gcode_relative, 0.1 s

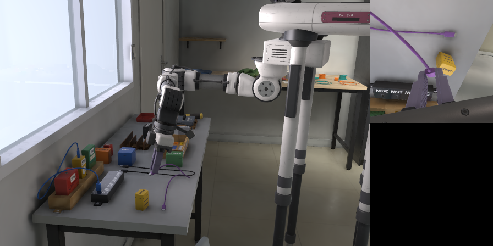R 468 456 939, 19 15 -97, -66 75 -1, 15. Base. Camera -95 1400 1400, 42 -86 -27, -90 -44 1

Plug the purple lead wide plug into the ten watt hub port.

G91 G1 X5.7 Y-0.7 Z1.5 A-0.8 B1.3 C-3.4 S0.5
